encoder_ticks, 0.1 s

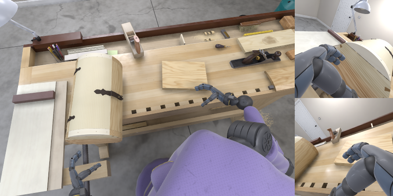R joints -49 8 56 126 94 -49 22, 212 -462 1088, 64 65 -42, 66 -74 -13, 83, tips 17 -11 104, 26 92 107, 7 92 107. L joints 14 23 -18 118 45 -57 64, 468 99 1134, 8 -89 -45, -98 -14 11, 83, tips 17 11 104, 26 -92 107, 7 -92 107. Torso joints 511. Camera 238 17 1901, 22 -35 -91, -83 -56 1
1495,2137,2688,3485,3121,1485,2304,83,17,-11,104,26,92,107,7,92,107,2209,2310,1842,3389,2555,1405,2780,83,17,11,104,26,-92,107,7,-92,107,511

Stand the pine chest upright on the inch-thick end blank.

1489,2139,2697,3498,3126,1485,2314,83,17,-11,104,26,92,107,7,92,107,2215,2309,1846,3404,2552,1390,2790,83,17,11,104,26,-92,107,7,-92,107,487
